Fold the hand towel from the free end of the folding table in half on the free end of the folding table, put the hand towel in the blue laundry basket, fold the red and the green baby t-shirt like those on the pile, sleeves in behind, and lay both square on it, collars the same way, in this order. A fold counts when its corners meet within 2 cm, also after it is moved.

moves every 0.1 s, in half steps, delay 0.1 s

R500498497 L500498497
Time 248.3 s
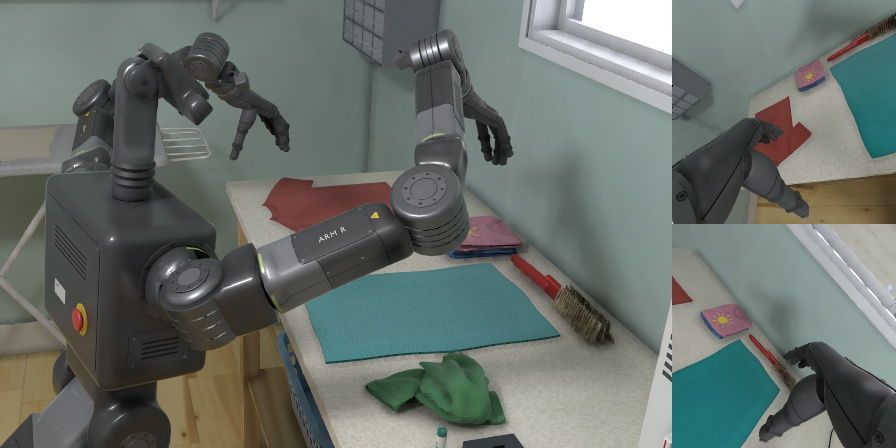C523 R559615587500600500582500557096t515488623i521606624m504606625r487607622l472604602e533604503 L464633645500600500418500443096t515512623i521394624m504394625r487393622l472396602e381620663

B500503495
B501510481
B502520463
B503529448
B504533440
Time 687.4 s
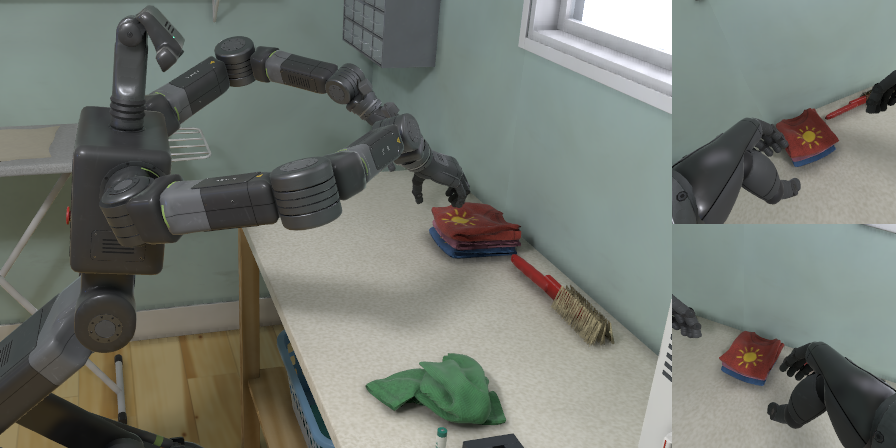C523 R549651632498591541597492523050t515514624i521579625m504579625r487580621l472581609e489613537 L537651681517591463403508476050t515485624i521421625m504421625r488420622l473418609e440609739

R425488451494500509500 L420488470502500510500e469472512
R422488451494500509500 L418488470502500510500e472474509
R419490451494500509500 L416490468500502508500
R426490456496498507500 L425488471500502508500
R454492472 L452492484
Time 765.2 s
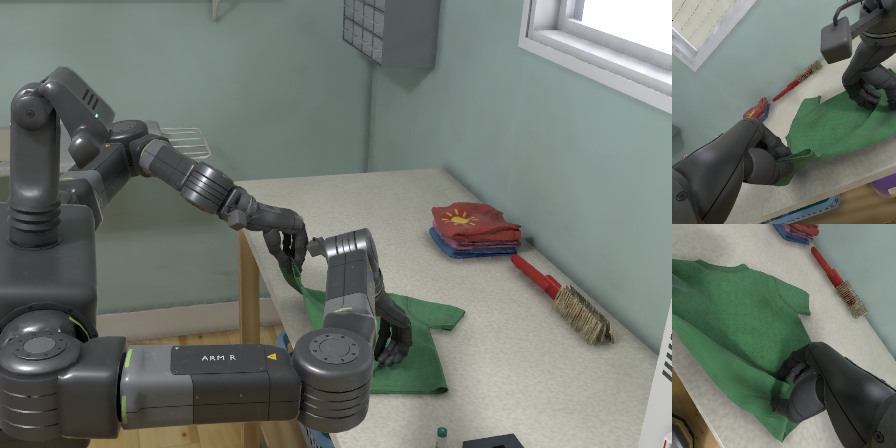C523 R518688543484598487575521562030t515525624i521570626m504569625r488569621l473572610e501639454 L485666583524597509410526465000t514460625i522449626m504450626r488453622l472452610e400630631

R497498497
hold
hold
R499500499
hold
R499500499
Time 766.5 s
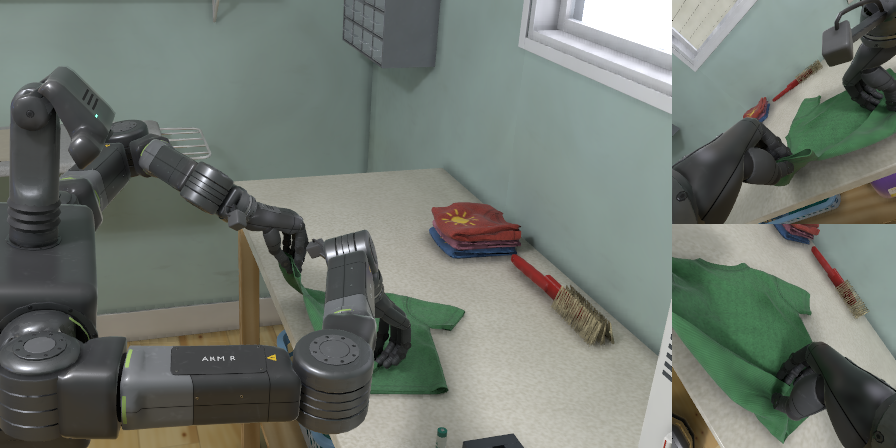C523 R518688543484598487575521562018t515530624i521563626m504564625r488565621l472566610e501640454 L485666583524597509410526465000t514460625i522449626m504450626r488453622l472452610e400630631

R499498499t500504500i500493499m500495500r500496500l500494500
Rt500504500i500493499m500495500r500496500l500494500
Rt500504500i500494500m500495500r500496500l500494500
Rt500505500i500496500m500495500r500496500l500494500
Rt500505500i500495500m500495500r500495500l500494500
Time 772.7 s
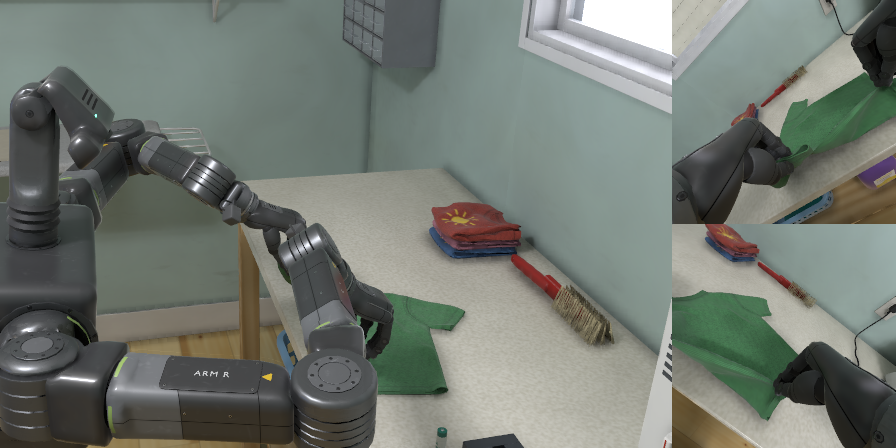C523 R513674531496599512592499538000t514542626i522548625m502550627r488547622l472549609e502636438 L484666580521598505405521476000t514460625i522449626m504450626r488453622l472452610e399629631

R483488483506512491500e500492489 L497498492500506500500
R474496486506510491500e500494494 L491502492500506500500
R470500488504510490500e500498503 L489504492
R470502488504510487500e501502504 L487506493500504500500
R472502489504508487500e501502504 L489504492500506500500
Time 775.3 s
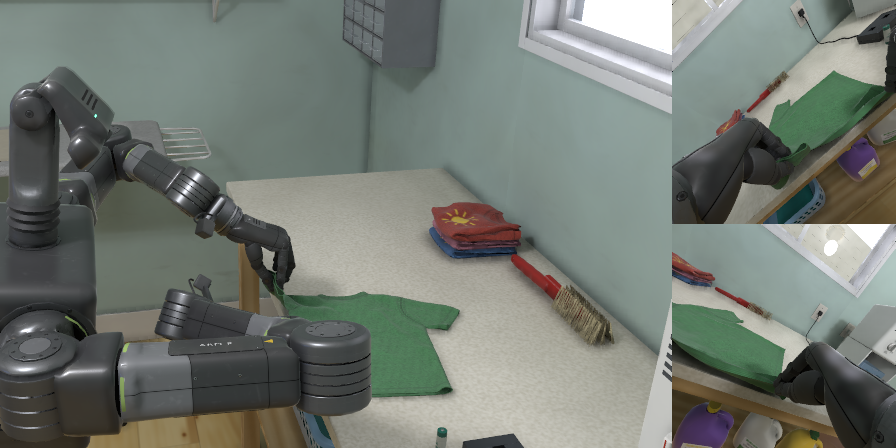C523 R492681524542588521589455509000t514542626i522548625m502550627r488547622l472549609e502634454 L477672575521598502403521490000t514460625i522449626m504450626r488453622l472452610e392632632

R516490496503494520500e502466455 L523484497500496506500
R516492496503494520500 L523484497499496507500
R517490497500494520500 L521482498499496507500
R517492497500494520500 L521484498500496506500
R514494497502496518500 L523488500500498508500
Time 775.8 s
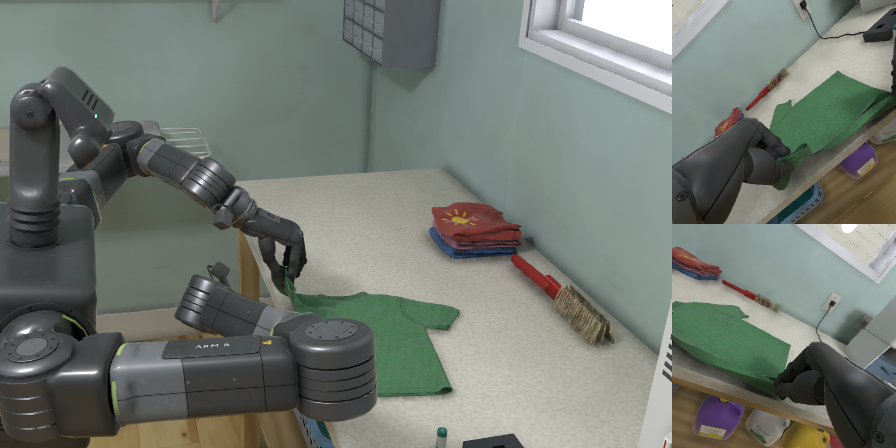C523 R495680523527593524594469513000t514542626i522548625m502550627r488547622l472549609e502629444 L483669575515599501402515487000t514460625i522449626m504450626r488453622l472452610e398630631

R513496496502498516500 L524492498500500511500
R514496497502500516500 L524494498500500511500
R516496498502500516500 L524494498500500511500
R513496498502498516500 L524494498497500511500
R514496497500498514500 L524492498497500511500e530486490
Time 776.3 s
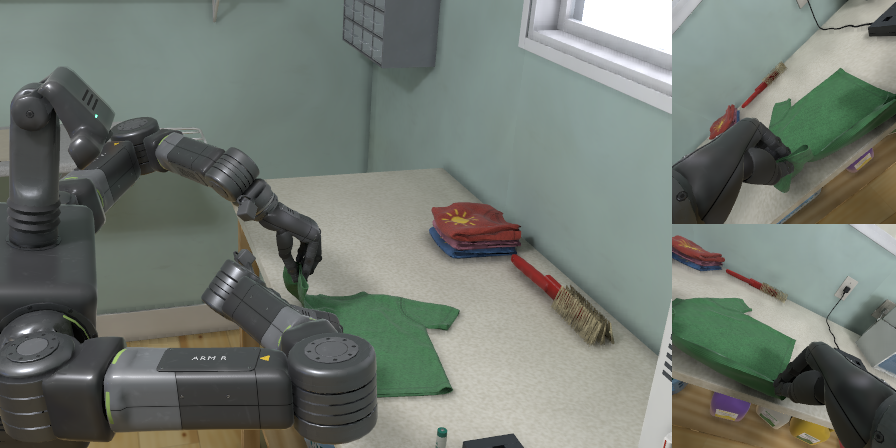C523 R499679523511596525598485514000t514542626i522548625m502550627r488547622l472549609e502630435 L489667576505600501401505486000t514460625i522449626m504450626r488453622l472452610e409627629

R514496497499500516500e498510482 L525494500500500511500e531484491
R514496497500500517500 L525494500500500511500
R513500498502500516500 L523500500499500513500
R513500498500500514500 L524504498497500511500
R513500498499500513500 L525508500499500513500
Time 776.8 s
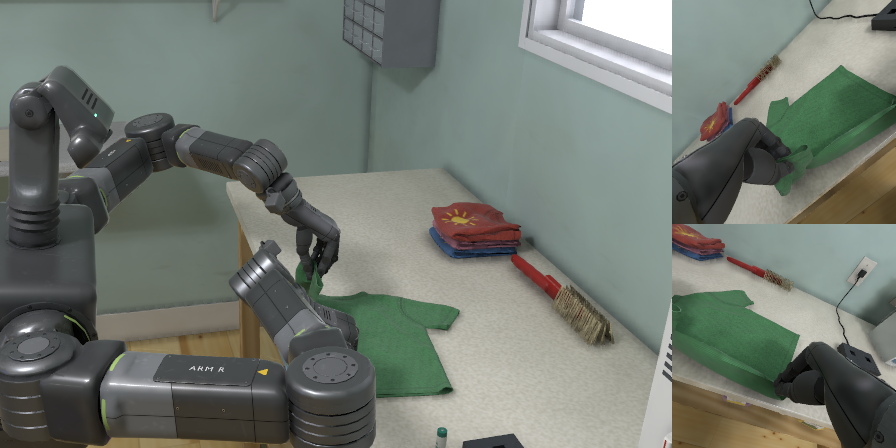C523 R502679523498597525599498515000t514542626i522548625m502550627r488547622l472549609e501632432 L495667576495600499401495486000t514460625i522449626m504450626r488453622l472452610e415625627

R511502497499500513500 L524510501499500513500
R513502498499500513500 L524510501499500513500
R513502498499500513500 L524510501499500513500
R511502500499500513500 L525508500499500513500
R511504500499500513500 L525508500499500513500
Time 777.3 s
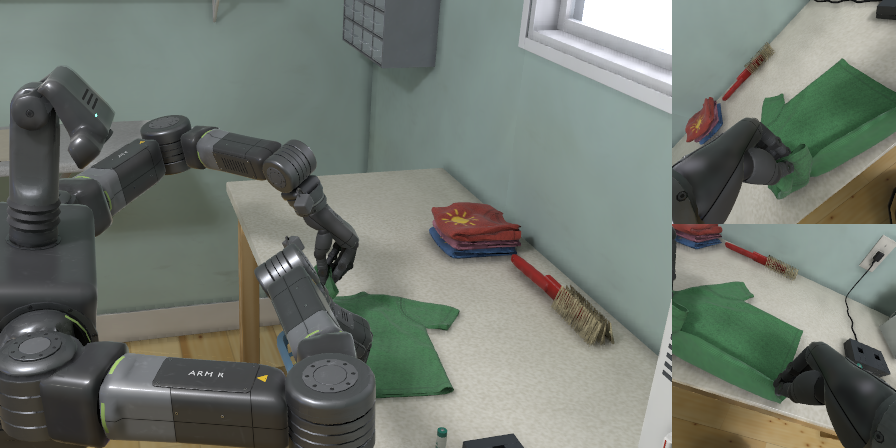C523 R505680524485596523598511515000t514542626i522548625m502550627r488547622l472549609e501633430 L502670577482598497403482486000t514460625i522449626m504450626r488453622l472452610e425625623

R513502498499500513500 L524508501499500513500
R511502497499500513500 L523510500499500513500
R510504498497500511500 L520512500500500511500
R510506501497500511500 L518516498500500511500
R509506503496498513500 L517518500500498511500
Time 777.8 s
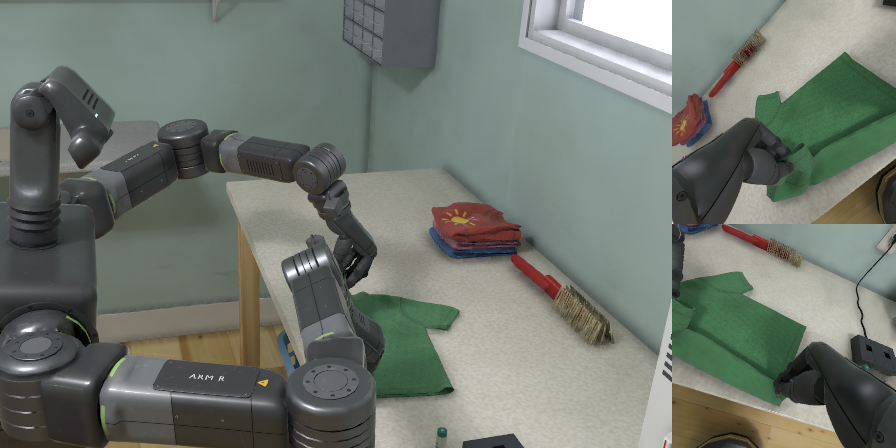C523 R508681524474594521596523514000t514542626i522548625m502550627r488547622l472549609e501634431 L508673577471595496405470487000t514460625i522449626m504450626r488453622l472452610e433625618

R508506500494498511500 L517518500497500511500e525500483
R508508500496500510500 L517518500497500511500
R508506500497500511500e501498507 L516516501499500510500
R508506500497500511500 L517518500500500511500
R508506500496500510500 L517516500500500511500
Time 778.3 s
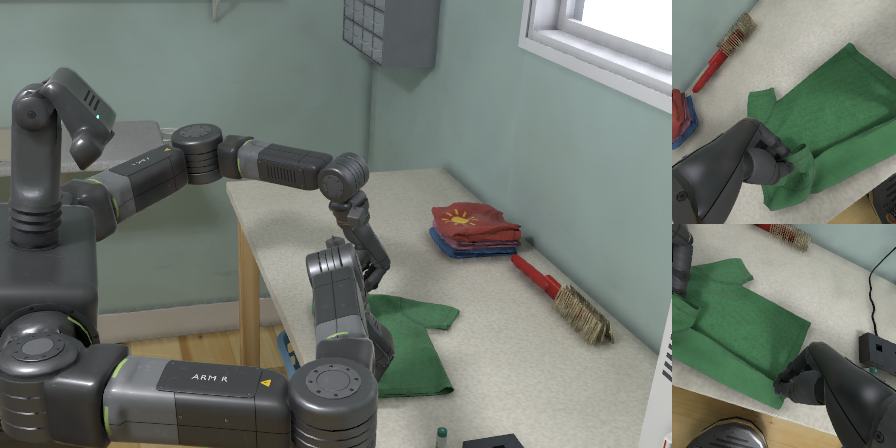C523 R511684524464592517593534514000t514542626i522548625m502550627r488547622l472549609e502634433 L512678578461592494409460487000t514460625i522449626m504450626r488453622l472452610e439626614

L510510498
R501500499500500503500
L497498500500500500500
hold
hold
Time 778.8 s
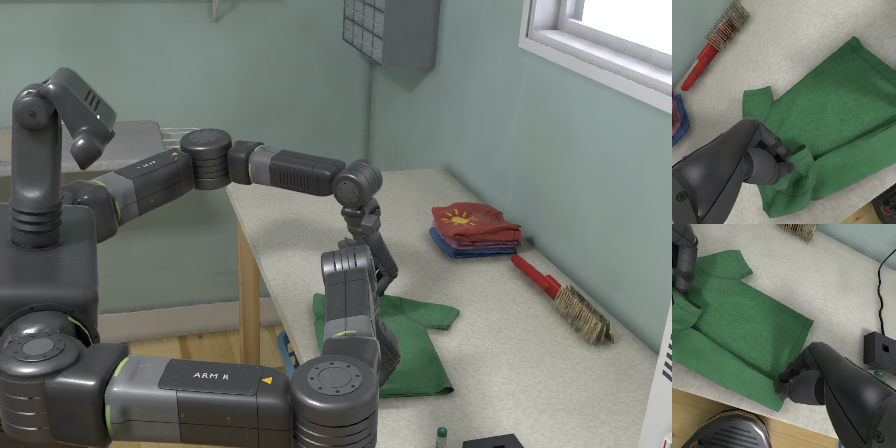C523 R512684524460590516592538514000t514542626i522548625m502550627r488547622l472549609e502635433 L514680578457590494411456487000t514460625i522449626m504450626r488453622l472452610e442627612

hold
hold
R501502499499500501500 L501506499500500503500
R503506497499500504500 L504512499499500504500
R504508499 L507518499499500507500
R504508499499500504500 L508518497499500507500
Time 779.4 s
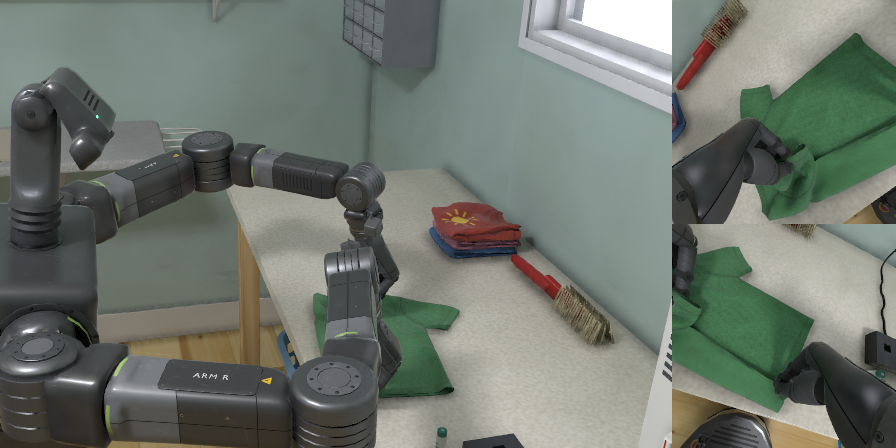C523 R512686524459590515591540513000t514542626i522548625m502550627r488547622l472549609e502636434 L515683578454588493412453488000t514460625i522449626m504450626r488453622l472452610e443628611

R504508499499500504500 L507516499500500506500
R503508497500500506500 L507516499500500506500
hold
R500500500500500500500
hold
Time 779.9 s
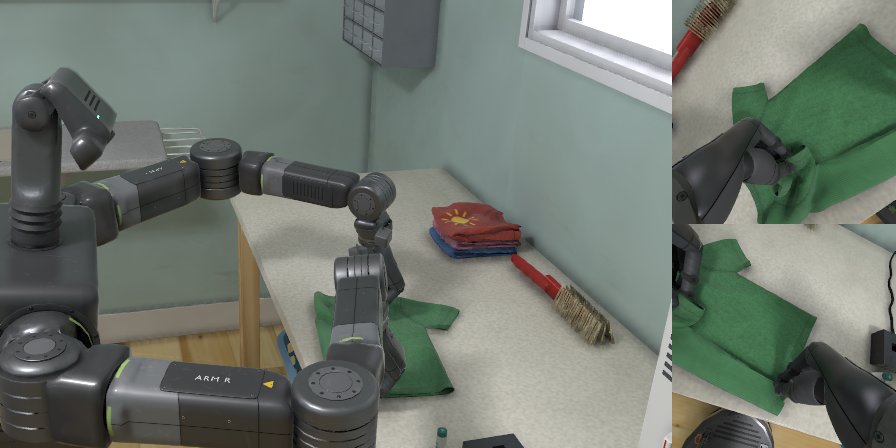C523 R513688524456588515589543513000t514542626i522548625m502550627r488547622l472549609e502637434 L517686578450586493415450488000t514460625i522449626m504450626r488453622l472452610e446630608

R499498499
hold
L500498500500504500500
L503498497500514503500
L504498496500522503500
L504498496500524503500
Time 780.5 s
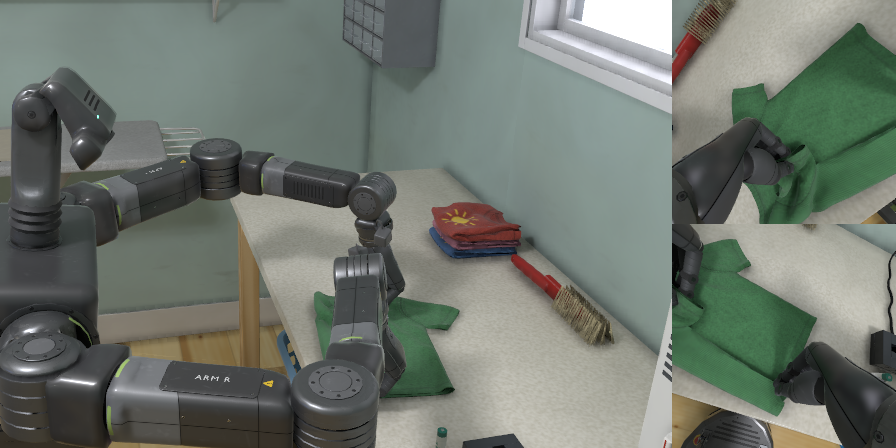C523 R513688524456589515590542513000t514542626i522548625m502550627r488547622l472549609e502637434 L517686578449586496414449493000t514460625i522449626m504450626r488453622l472452610e448630607

L504498499500524503500
L503500497501524504500
L504500496501524504500
L506498497501524504500
L504498499500524503500
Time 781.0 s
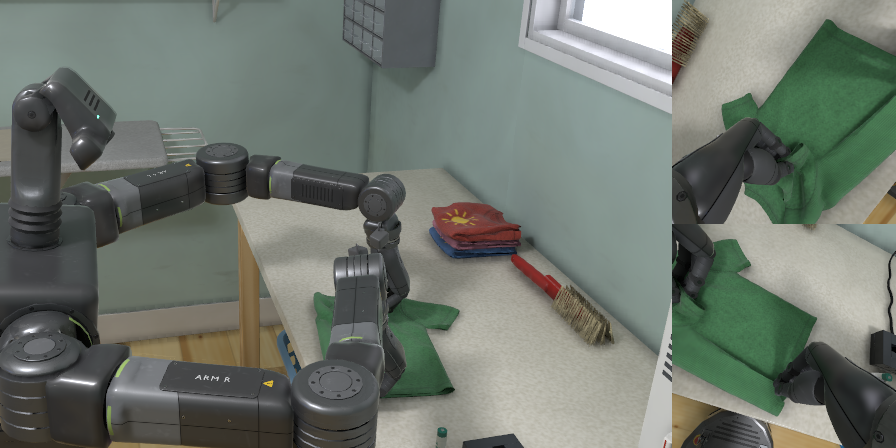C523 R513688524456589515590542513000t514542626i522548625m502550627r488547622l472549609e502637434 L519687578446584508417446512000t514460625i522449626m504450626r488453622l472452610e451631603

L504498499500524503500
L503498497500520503500e513498484
L500498497
hold
hold
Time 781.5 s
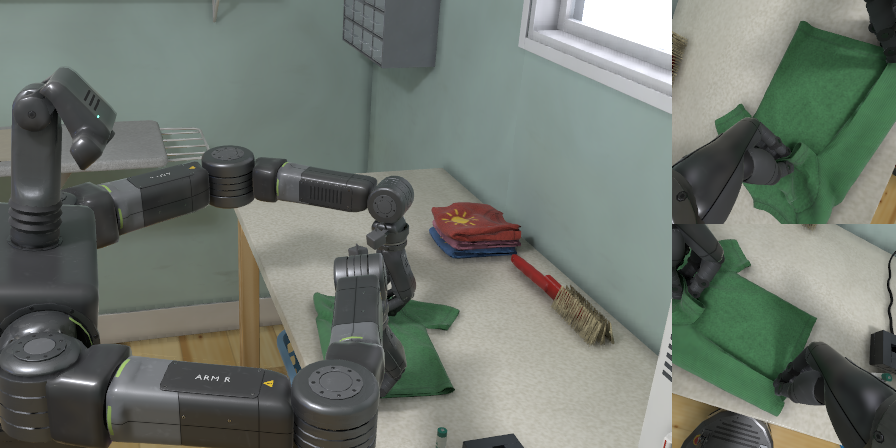C523 R513688524456589515590542513000t514542626i522548625m502550627r488547622l472549609e502637434 L520687578446583516421444524000t514460625i522449626m504450626r488453622l472452610e453631601

hold
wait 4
R499494499t502519493i499492497m502494497r500502500l500501501 Lt502482493i498510496m500505497r500498500l500498500
R499492499t502506497i500502500m502503498r500507500l499507501 L497496500t502494497i499499500m500496499r499493500l499490501
R499492499t501489499i500514501m501511499r499520502l500516501 L497494500t501508499i499489500m500487499r499483500l499485501
R499492499t500485499i499517501m501514499r500514500l500517500 L499494499t501513500i499485500m500489500r500486500l500485500
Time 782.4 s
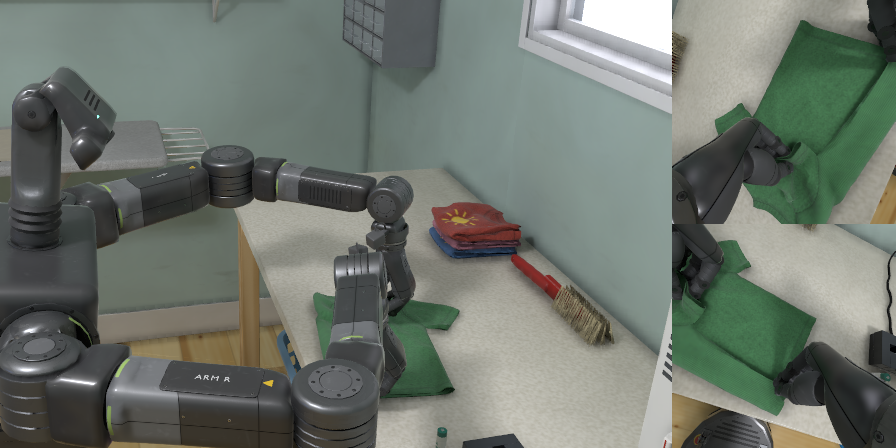C523 R513687524456589515590542513000t514542625i522550626m503552626r487552622l471554610e502637434 L519687579446583516421444524000t514460624i522447626m504447625r487448622l471445610e453631601

R497492500t501485500i500510499m501512500r501507499l501509499 L499494499t501514500i499488498m500488500r501493499
R497492500t500492500i499507499m500507500r500504499l501505499 L499494499t500507500i500493499r501494500l501494499
Rm500503500r500504500 Lm500496500
R499496499 Li500499501m500499500
hold
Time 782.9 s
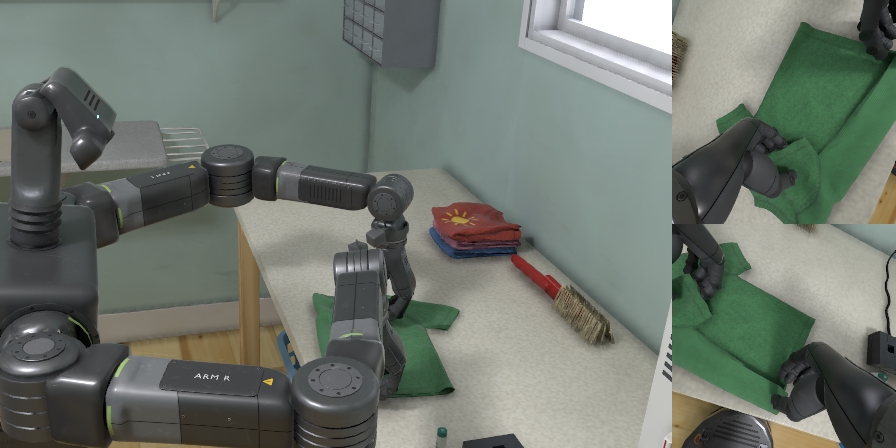C523 R513686524456589515590542513024t515527625i521566625m504566625r488567622l472569609e502636435 L520686579446583516421444524025t515473624i521433625m504433625r488433622l472432609e453631601

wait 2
R504496499501500499500 L504496499500500497500
R511496500 L511496497499500496500
R514494500501500496500 L516496496499500493500
R513494501 L516498496497500492500
R513494501500500494500 L514496497497500492500
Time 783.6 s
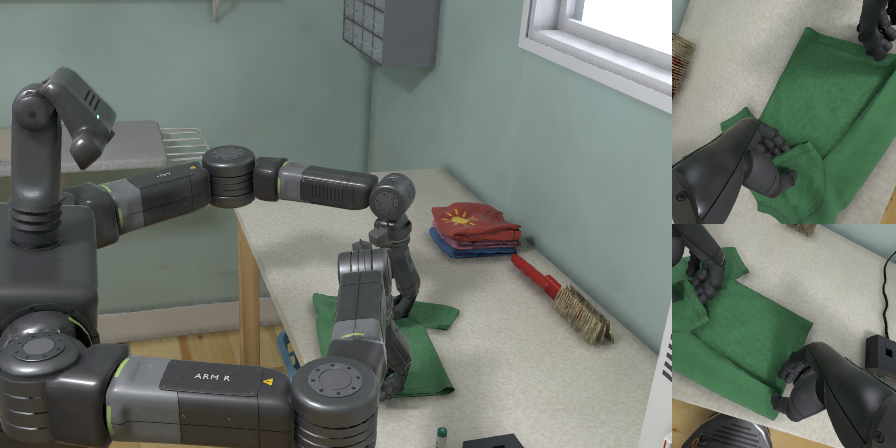C523 R516685524458589515590541514024t515527625i521566625m504566625r488567622l472569609e502636434 L522686578449585515419447524025t515473624i521433626m504433625r488433622l472431609e453631601

R514494500 L514496497499500493500
R514494500500500497500 L513494496499500493500
R513496501500500497500 L513496496497500494500
R507496501 L508496497499500496500
hold
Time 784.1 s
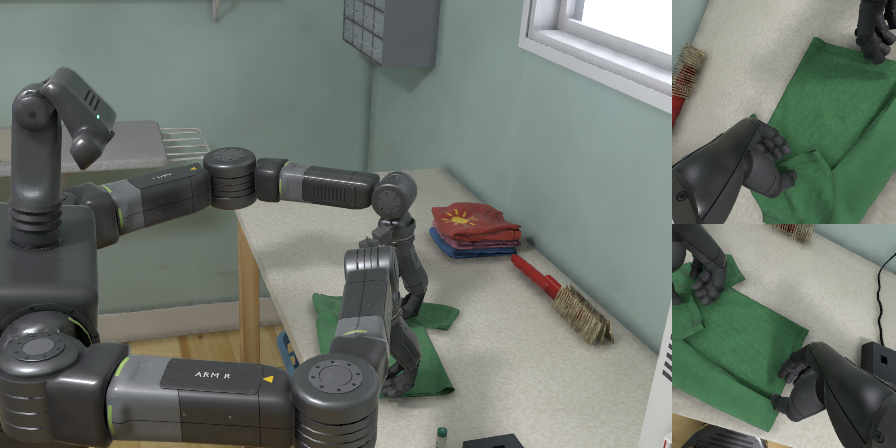C523 R520684525460590515591538514024t515527625i521566625m504566625r488567622l472569609e502636436 L527685577454588513416453525025t515473624i521433626m504433625r488433622l472431609e454632600

R499498499501500499500
R497498497
hold
hold
R504484501499500493500 L501482501497498492500
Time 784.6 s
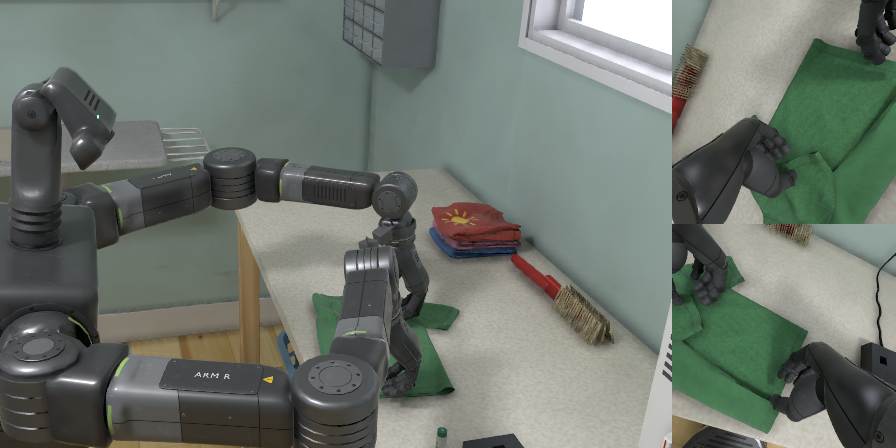C523 R520684525461591516592537514024t515527625i521566625m504566625r488567622l472569609e502636435 L527685577455588513416453525025t515473624i521433626m504433625r488433622l472431609e454631600

R510468501496498487500 L506466503496494484500
R511460503496498484500 L509456503496492479500
R511460503497498483500 L507460501496492479500e478484523
R510462501497498483500 L508460500494492480500e476484521
R511464500497498483500 L508462500494492480500
